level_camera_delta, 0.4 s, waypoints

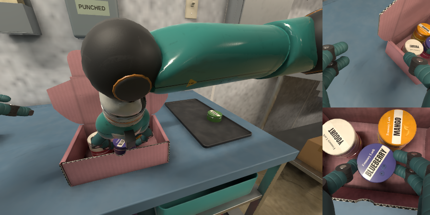R -91 207 247, -24 83 50, 90 0 43, 47, tips 0 -33 145, 12 31 146, -12 31 146. L -302 104 226, 33 57 75, 92 0 -40, 79, tips 0 49 145, 12 -48 147, -12 -48 147. Base. Head -17 25. Camera 263, 0 42 91, 100 0 0

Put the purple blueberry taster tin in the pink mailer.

R500501500500500500502t500498500i500502500m500502500 L500500500500500500484t500492500i500507500m500507500 B500500500
